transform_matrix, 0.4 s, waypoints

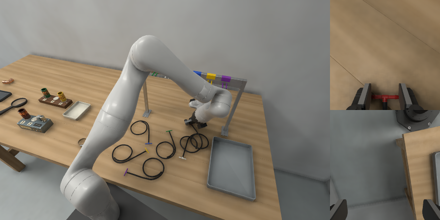R 374 -335 1130, 0 0 -100, 0 100 0, 85. L 602 203 846, 33 40 -86, 77 -63 0, 34. Camera 15 40 1510, 62 35 -70, 49 -87 0
right matrix: -1.000 0.000 0.000 0.374 0.000 1.000 0.000 -0.335 0.000 0.000 -1.000 1.130; gripper: 0.085
left matrix: 0.545 0.773 0.326 0.602 0.664 -0.635 0.395 0.203 0.513 0.001 -0.859 0.846; gripper: 0.034

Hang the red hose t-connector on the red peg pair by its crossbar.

left matrix: 0.540 0.767 0.346 0.596 0.658 -0.641 0.394 0.192 0.524 0.014 -0.851 0.864; gripper: 0.024
